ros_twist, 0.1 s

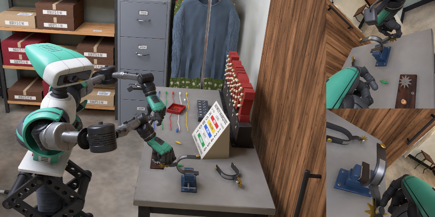R 511 -117 109, 7 -3 -100, 91 -41 8, 5, tips 18 32 107, 18 61 108, 6 43 74, -10 40 66, -21 39 59. L 460 136 177, -1 0 -100, -58 82 0, 34, tips 15 -13 109, 15 -81 110, 6 -43 74, -10 -40 66, -21 -39 60. Base. Camera 438 -1522 1033, 4 91 -42, 100 -2 5

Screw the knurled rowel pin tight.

right_twist: {linear: {x: 0.011, y: -0.006, z: 0.002}, angular: {x: -0.02, y: 0.02, z: 1.86}}
right_gripper: {position: 0.003}
right_thumb: {thumb_x: -0.010, thumb_y: 0.019, thumb_z: 0.001}
right_index: {index_x: -0.008, index_y: 0.027, index_z: 0.001}
right_middle: {middle_x: 0.000, middle_y: 0.000, middle_z: 0.000}
right_ring: {ring_x: 0.000, ring_y: 0.000, ring_z: 0.000}
right_little: {little_x: 0.000, little_y: 0.000, little_z: 0.000}
left_twist: {linear: {x: 0.000, y: 0.000, z: 0.000}, angular: {x: 0.00, y: 0.00, z: 0.00}}
left_gripper: {position: 0.035}
left_thumb: {thumb_x: 0.000, thumb_y: 0.000, thumb_z: 0.000}
left_index: {index_x: 0.000, index_y: 0.000, index_z: 0.000}
left_middle: {middle_x: 0.000, middle_y: 0.000, middle_z: 0.000}
left_ring: {ring_x: 0.000, ring_y: 0.000, ring_z: 0.000}
left_little: {little_x: 0.000, little_y: 0.000, little_z: 0.000}
cmd_vel: {linear: {x: 0.000, y: 0.000}, angular: {z: 0.00}}
